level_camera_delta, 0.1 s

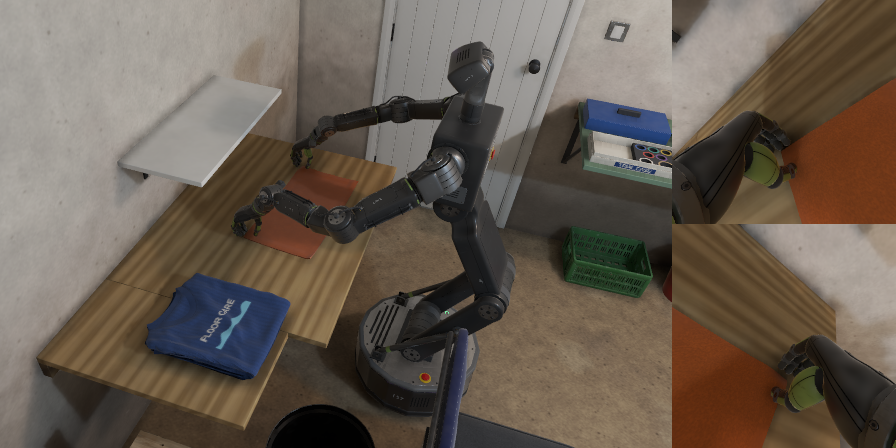R -46 1301 1883, 6 100 -2, -93 6 37, 28, tips 15 25 124, 21 68 125, 4 69 125, -12 69 122, -28 71 109. L -210 1303 1460, 5 100 -3, 93 -6 -37, 28, tips 15 -25 124, 21 -68 126, 4 -69 126, -13 -69 122, -28 -71 109. Base. Camera 1327, 5 65 76, 100 -7 0

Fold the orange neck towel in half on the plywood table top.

R500501500500500500501t500500500i500500500m499500500r500500500l500500500 L500502500500500500499t500500501i500500500m500500499l500500500 B500500500
